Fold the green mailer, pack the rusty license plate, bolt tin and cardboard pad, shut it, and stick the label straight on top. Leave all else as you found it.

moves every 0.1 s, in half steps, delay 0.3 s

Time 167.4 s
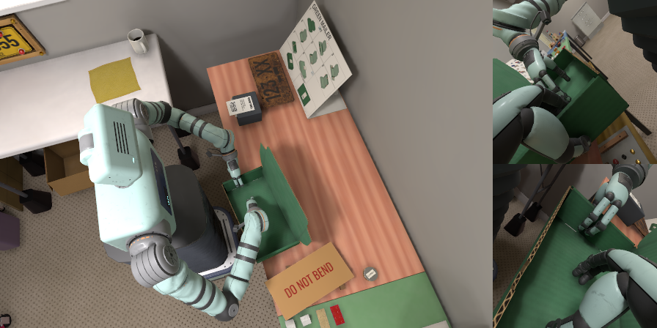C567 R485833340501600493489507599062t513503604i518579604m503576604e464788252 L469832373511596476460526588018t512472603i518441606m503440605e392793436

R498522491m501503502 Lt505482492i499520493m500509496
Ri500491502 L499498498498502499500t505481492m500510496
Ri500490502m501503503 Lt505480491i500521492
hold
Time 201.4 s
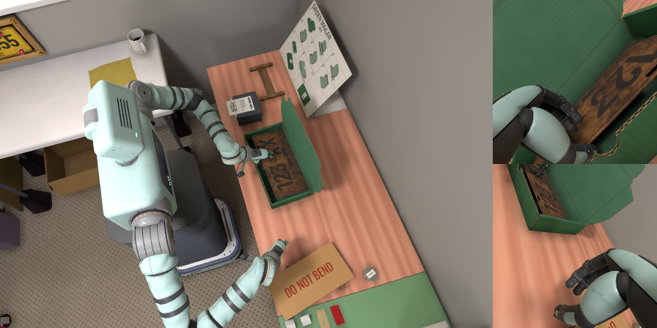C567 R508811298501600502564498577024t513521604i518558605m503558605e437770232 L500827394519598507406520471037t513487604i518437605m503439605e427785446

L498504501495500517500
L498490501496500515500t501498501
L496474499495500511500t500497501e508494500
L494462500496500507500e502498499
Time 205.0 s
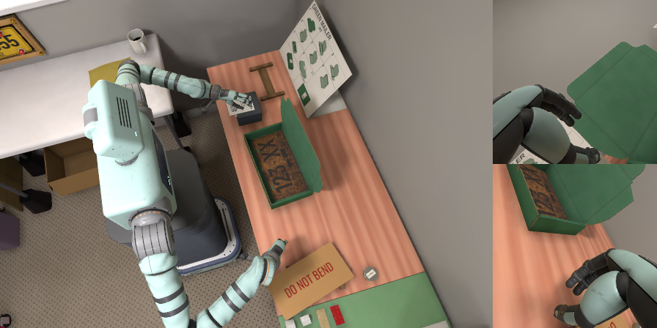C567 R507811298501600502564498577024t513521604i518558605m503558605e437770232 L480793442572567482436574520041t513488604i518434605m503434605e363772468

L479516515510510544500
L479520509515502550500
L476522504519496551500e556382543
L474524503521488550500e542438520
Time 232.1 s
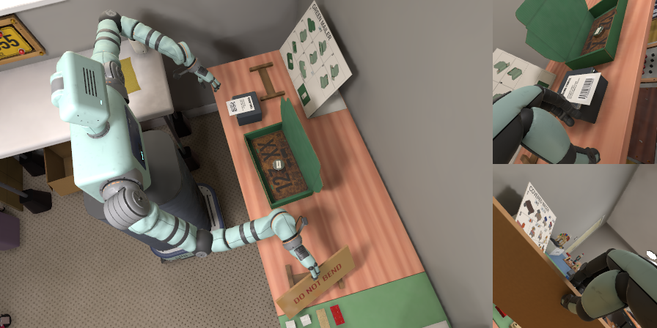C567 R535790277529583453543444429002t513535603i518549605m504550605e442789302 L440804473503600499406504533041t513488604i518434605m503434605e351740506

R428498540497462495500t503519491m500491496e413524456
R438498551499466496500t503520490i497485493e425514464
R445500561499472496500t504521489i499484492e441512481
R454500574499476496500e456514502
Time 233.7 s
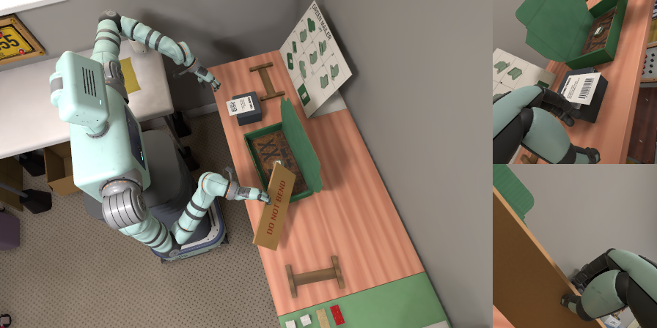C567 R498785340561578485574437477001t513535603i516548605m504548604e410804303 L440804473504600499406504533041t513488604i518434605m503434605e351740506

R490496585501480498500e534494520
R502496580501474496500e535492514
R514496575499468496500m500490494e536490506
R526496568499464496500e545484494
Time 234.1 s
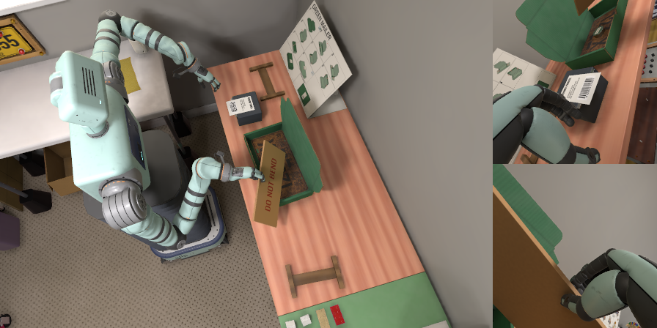C567 R493784363565576494575435489001t513535603i516548605m504548604e416803311 L440804473504600499406504533041t513488604i518434605m503434605e351740506

R536496564500460494500
R544498565498458493500
R543498560499462496500
R527496535501476498500
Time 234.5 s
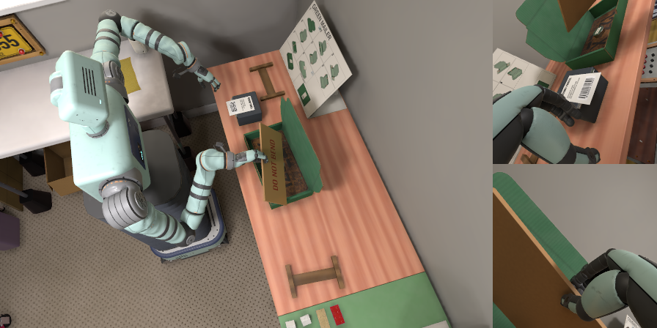C567 R498784378567574508574433507001t513535603i516548605m504548604e423801312 L440804473504600499406504533041t513488604i518434605m503434605e351740506

hold
hold
hold
hold
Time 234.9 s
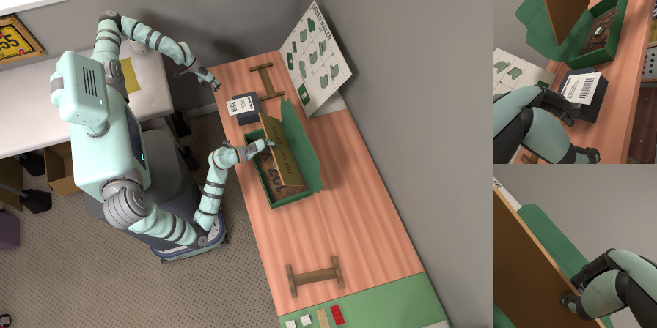C567 R505784389566572522568431523001t513535603i516548605m504548604e435795308 L440804473503600499406504533041t513488604i518434605m503434605e351740506

hold
hold
hold
hold
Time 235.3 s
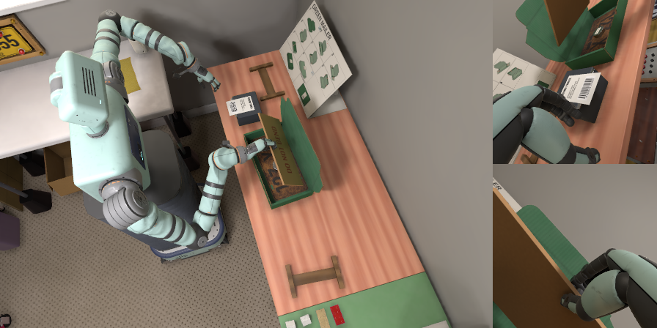C567 R505784389566572522568431523001t513535603i516548605m504548604e435795308 L440804473504600499406504533041t513488604i518434605m503434605e351740506

R508520494501496498500
R516544494501494498500e505494474
R516548494500496500500
R513544498500496500500
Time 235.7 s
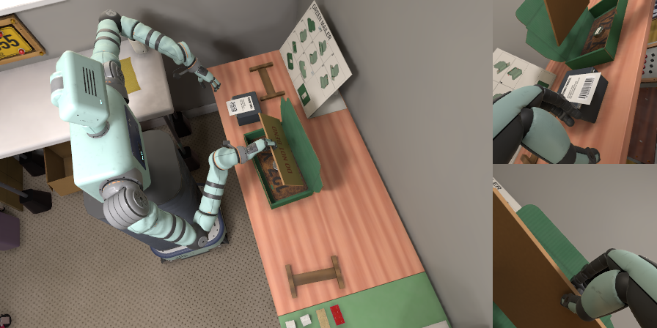C567 R505784389566572523568431523001t513535603i516548605m504548604e435795308 L440804473504600499406504533041t513488604i518434605m503434605e351740506

R509540498
R506538502
R503536503
R503534503
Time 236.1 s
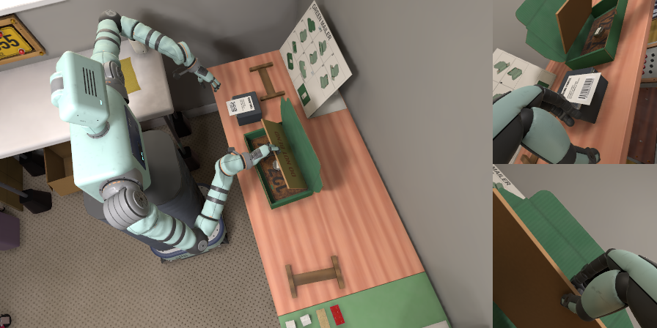C567 R509795388565572525567430526001t513535603i516548605m504548604e436794304 L440804473504600499406504533041t513488604i518434605m503434605e351740506

R502528507502504501500
R497524512501506502500t502523488m500490494e494506521
R484522504499504502500
R474522495499502504500
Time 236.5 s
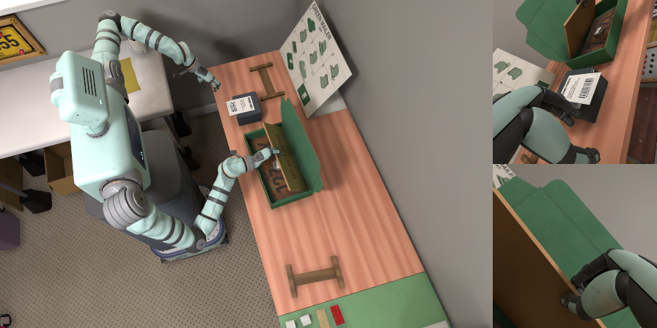C567 R510804390565572525567430526001t513535603i516548605m504548604e434796305 L440804473504600499406504533041t513488604i518434605m503434605e351740506

R472524490498502508500
R472528488497502512500
R476532489494500515500
R479532492496500515500
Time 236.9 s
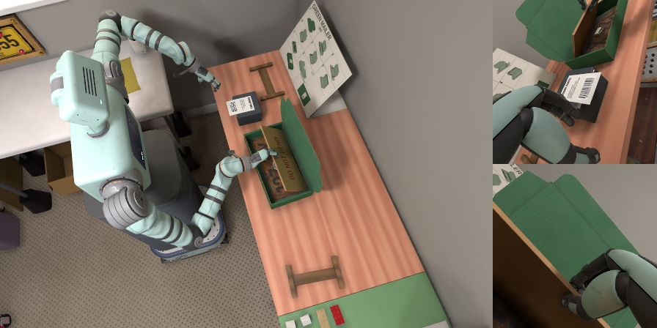C567 R507809391564574522570432524001t512534603i516548605m502548603e431798308 L440804473504600499406504533041t513488604i518434605m503434605e351740506

R487518494497500510500t503527486i501484493m502491496
R497504497
hold
hold
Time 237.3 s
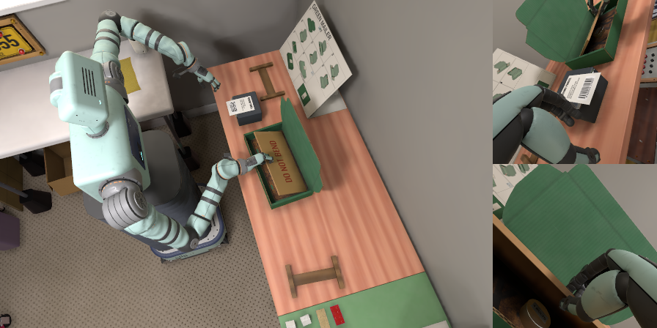C567 R501816389557580519576440526003t512531604i516546604m502547602e427799307 L440804473504600499406504533041t513488604i518434605m503434605e351740506

R503508497497500510500t503522490i503487494m500493497
R507514498495500517500t501508498i501496499m500498499
R508518500494500519500t500500499i499501500m500501500
R510520501494502519500t500501499i498501500e519492512
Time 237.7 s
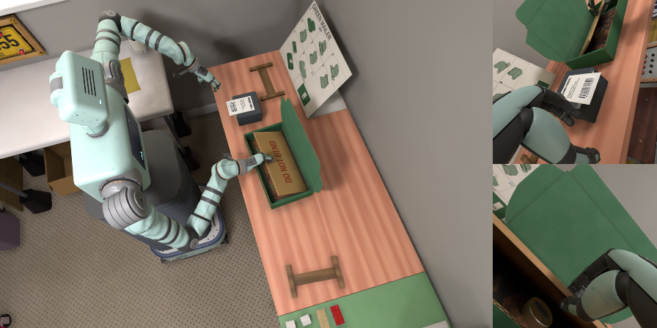C567 R501817389555582519577442527003t511531604i514546604m503548603e427799307 L440804473504600499406504533041t513488604i518434605m503434605e351740506

R510516503494500521500t500502499i499502500m500501500
R508512502494500521500t500503499i499502500m500502500
R504512499494500521500t500501499i499505500m500505501
R504508499492500521500t501501499i500506501m500506502
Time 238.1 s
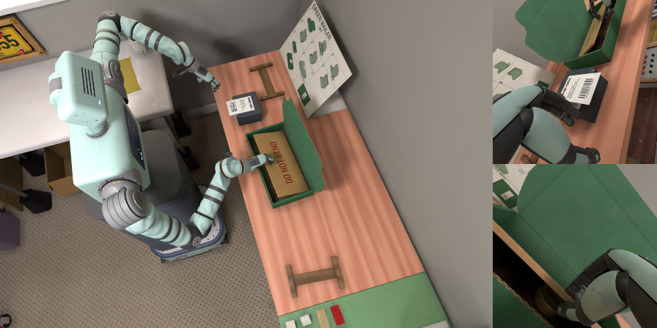C567 R502821389545588515583452528011t511525605i514548604m503549603e429798308 L440804473504600499406504533041t513488604i518434605m503434605e351740506

R504508499491500523500t502496499i501512501m500513502
R502510499493500525500t502489499i504518500m501516502
R502508499493500525500t502489499i503513500m500511501
R502508501493500525500t501498500i503500500m500499500
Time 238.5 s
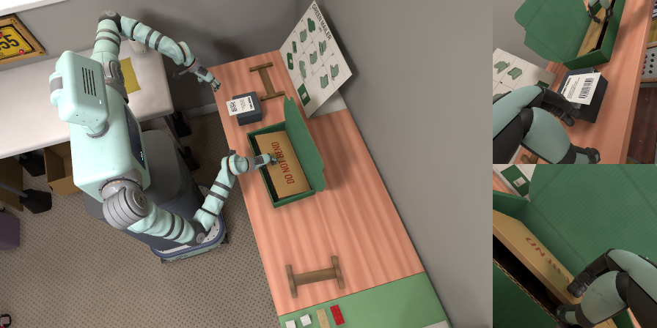C567 R503825389529595509590470531022t511522604i513556605m503557604e434796312 L440804473504600499406504533041t513488604i518434605m503434605e351740506

R501506498491500523500t500497500i502500500m500500499
R499506498492500521500t500498501m501500500
R499504498494500521500m500502500
R497502497494500519500e518488516
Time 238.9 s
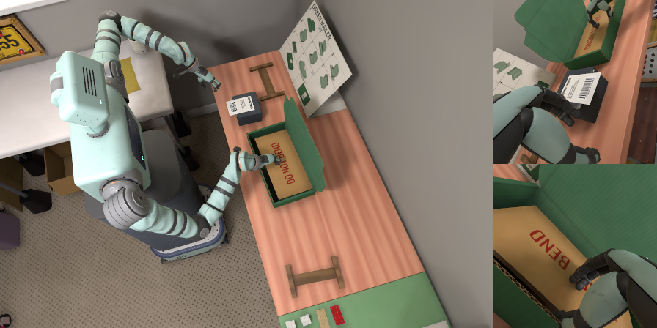C567 R503827389512599505594487532038t513514604i517565605m503565605e436795316 L440804473504600499406504533041t513488604i518434605m503434605e351740506

R497496497494500515500t500497500
R497488497495500509500i500500501
R495470496
R493452496501500496500t500499500
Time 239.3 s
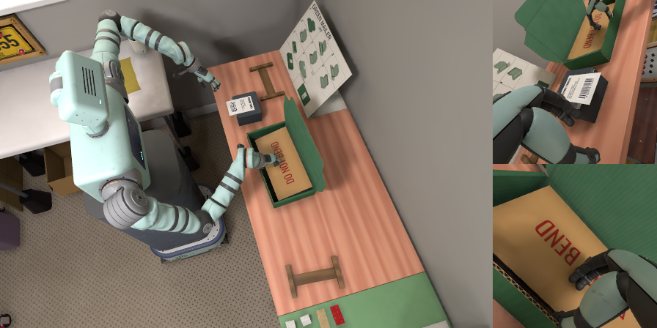C567 R503828389498600500595502532041t512513605i518567605m503566605e440793320 L440804473504600499406504533041t513488604i518434605m503434605e351740506

R487434494506500485500t500501500
R486426492508500479500
R490450493504500485500
R495482496
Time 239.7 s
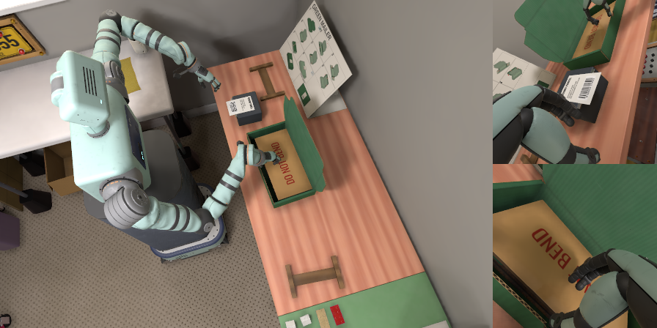C567 R501818389500600500595500533043t512511604i518567606m503566605e439793320 L440804473503600499406504533041t513488604i518434605m503434605e351740506

R501496498
hold
hold
hold
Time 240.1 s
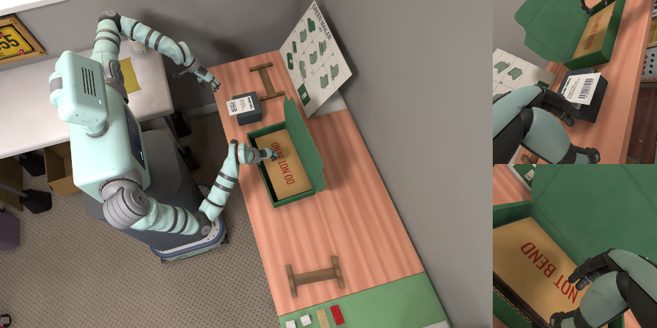C567 R500812388507600502594493533042t512512604i518567606m503566605e438794319 L440804473504600499406504533041t513488604i518434605m503434605e351740506

R497496497
R496496499
hold
hold
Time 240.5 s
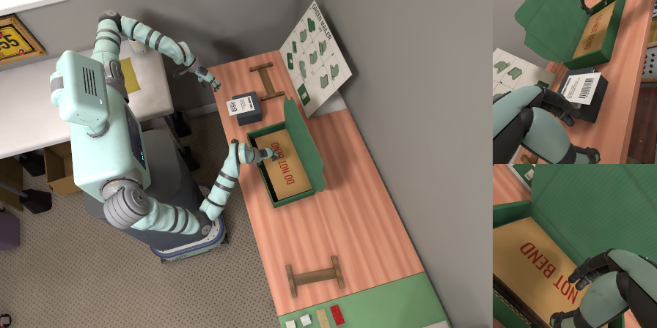C567 R500812388507600502594493533042t512512604i518567606m503566605e439794319 L440804473504600499406504533041t513488604i518434605m503434605e351740506

hold
B503498500
B512490500
B525481500
B535473500
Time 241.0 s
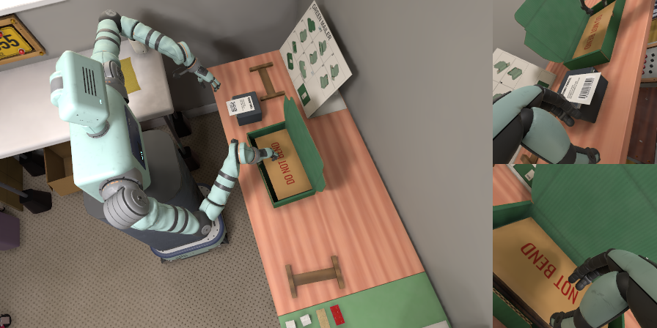C567 R500812389507600502594493533042t512512604i518567606m503566605e438794319 L440804473504600499406504533041t513488604i518434605m503434605e351740506

B539469500
B538470499
B533475499
B522483500
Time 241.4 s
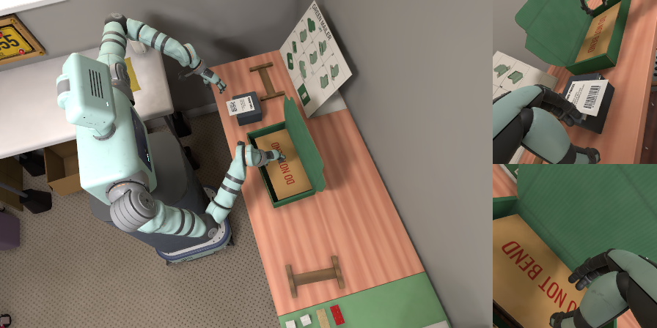C567 R510811384507600502594492532042t512512604i518567606m503566605e450794314 L450804469504600499406504533041t513488604i518434605m503434605e363741502

B509493500
hold
hold
hold
